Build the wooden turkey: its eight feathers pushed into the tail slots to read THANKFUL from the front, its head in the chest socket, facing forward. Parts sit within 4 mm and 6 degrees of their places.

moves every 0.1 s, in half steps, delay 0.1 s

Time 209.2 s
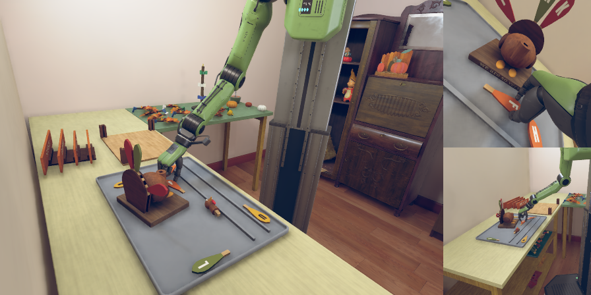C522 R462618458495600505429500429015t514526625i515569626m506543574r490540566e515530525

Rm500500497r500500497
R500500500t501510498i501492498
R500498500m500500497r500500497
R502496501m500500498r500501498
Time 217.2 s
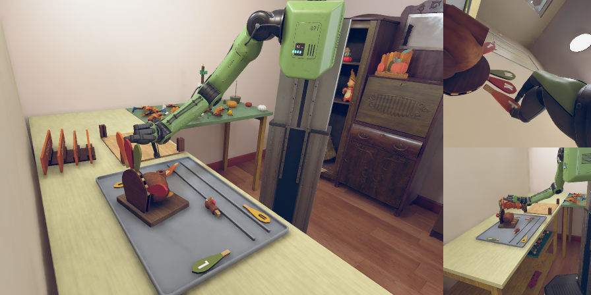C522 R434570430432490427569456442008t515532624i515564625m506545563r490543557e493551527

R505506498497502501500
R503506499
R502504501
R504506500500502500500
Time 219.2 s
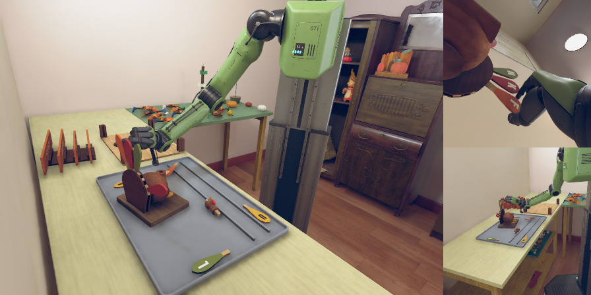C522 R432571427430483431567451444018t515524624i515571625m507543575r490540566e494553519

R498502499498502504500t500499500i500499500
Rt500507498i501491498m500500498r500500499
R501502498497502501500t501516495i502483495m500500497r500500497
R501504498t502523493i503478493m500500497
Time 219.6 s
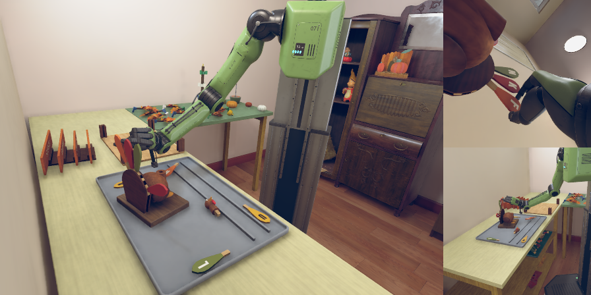C522 R432571427429481432567452444016t515525624i515569625m507543573r490540565e494554517

R503506497497502503500t502521494m500500497r500500497
R504508495497504503500t503522494m500500497r500500497
R504512495497504503500m500500497
R504512495497504503500m500500497r500500497
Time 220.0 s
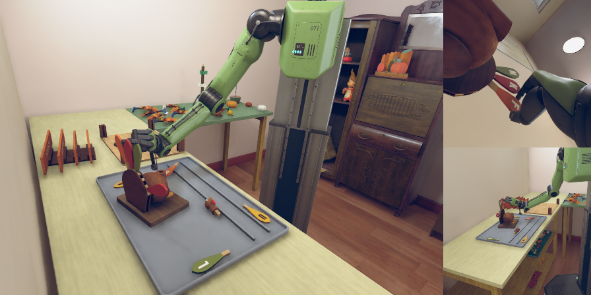C522 R433572427428477434567452444015t513526624i515569625m507543569r490540561e495554514

R503510497
Ri504478494m500500497r500501497
R502504501500500500500
Rm500500497r500501498
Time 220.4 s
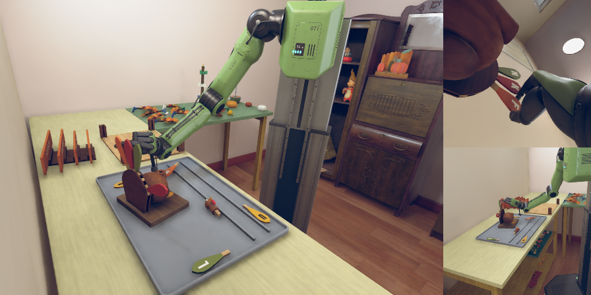C522 R433572426428475435567451444015t514526624i515569625m507543565r490541557e495555513

hold
hold
R503504499500502500500t502511497i501488497
R503504499499502502500t500499500i500499500m500500501
Rt500499500i500501500
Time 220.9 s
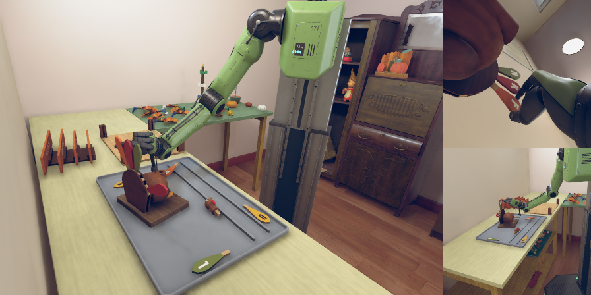C522 R433573426428475436567452444016t514525624i515569625m507543564r490542556e495555512

R502502501t501498500i501503500
R502500501500500500500t501498500i501503500
hold
R500496500
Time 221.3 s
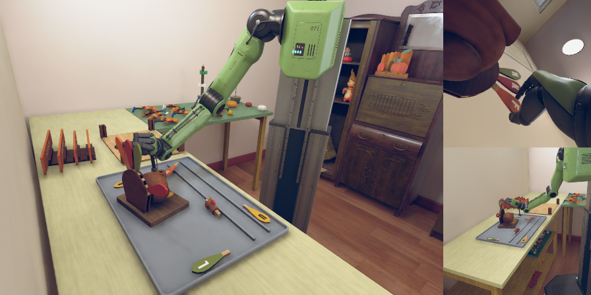C522 R433573426428474436567452444020t514523624i516572626m507543565r490542556e496555512

R497494501501498498500
R493486506507494494500i500501500
R491474511514490489500t501504501i499496500m499500510r500499510
R486466516519486487500t501511500i500488500
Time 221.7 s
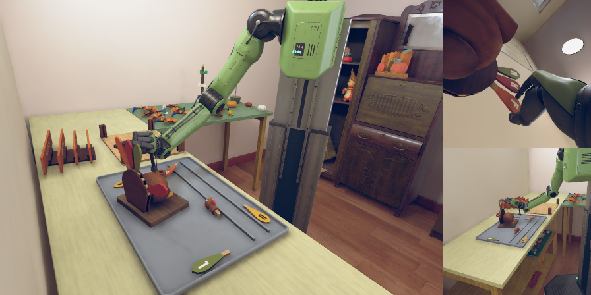C522 R432571427429478433568452444021t514522624i516573626m507543565r490542557e494553518

R486464516520486485500t501505500i500492500
R491476509515490487500t501506498i501493498m500501501r500500501
R499490502508496493500t501512497i501489496m500500497r500500497
Rt501517495i502484495
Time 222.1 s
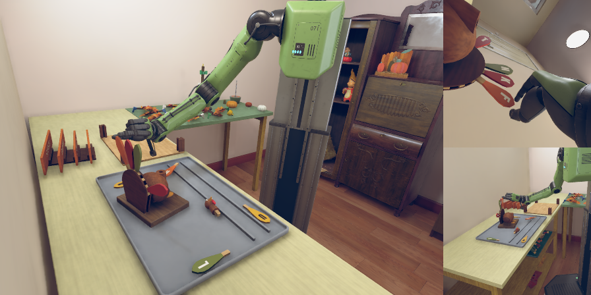C522 R430566429434494425568452444007t515531623i516562625m506543574r490540566e489548528

R501502498t499497502i499503502m500500501r500500501
R503508499497502501500t500493502i499507502
R506514496494504504500t501499501i500501501m500500501r500500501
R508516493493506506500t501506499i501494499m500500497r500500497
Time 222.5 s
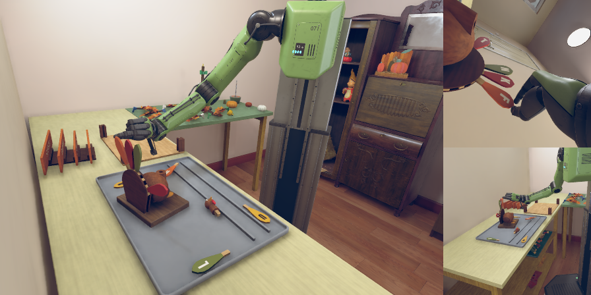C522 R431567429433493426567452444004t515533624i516561625m506543574r490540565e490550526

R508516493493506506500t501508498i501492498
R508514493492506507500t500503499i500497499m500500497r500500497
R505516494493506506500t501503499i500497499m500500497r500500497
Rt501503499i500498499m500500497
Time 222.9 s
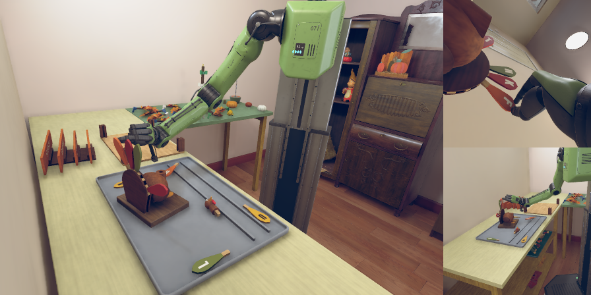C522 R432569428431486429567452444000t514536624i516559625m506543570r490540562e493552522

R503506499t502503499i500498499m500500497r500501498
R502502501500500500500m500500499
Rt502502500r500501501
Rt502504499i501496499m500500501r500500501
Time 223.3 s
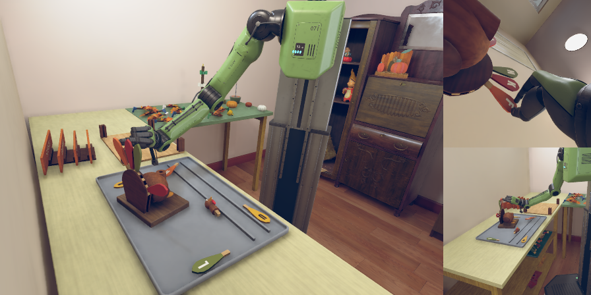C522 R432570427430484430567452444003t514534624i516561625m506544567r490541559e493553520

hold
R501502498t502504499
R503506497497502501500
R504510495496504505500
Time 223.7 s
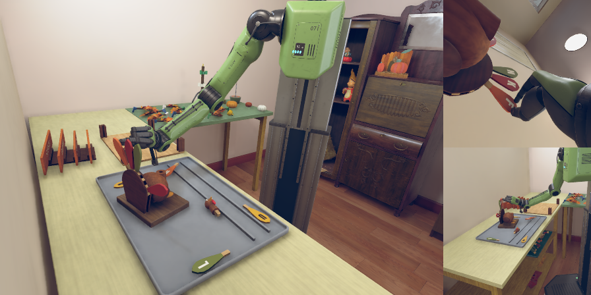C522 R432570427430483431567451444004t514534624i516561625m506544568r490541560e494553519

R504510495496504505500t502505499
R502510495497504503500i501494499m500500499r500500499
R504510495497504503500i501495499
R504512495497504503500t502505499
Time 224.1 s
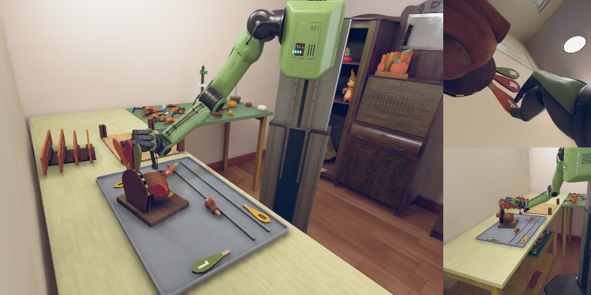C522 R433572427428479433567452444006t513532624i515562626m506544567r490541560e495554515

R502508495t502504499i500496499m500500501r500500501
Rt502503499
Ri500497499m500500502r500500502
Rt502503499m500500503r500499502
Rr500499502
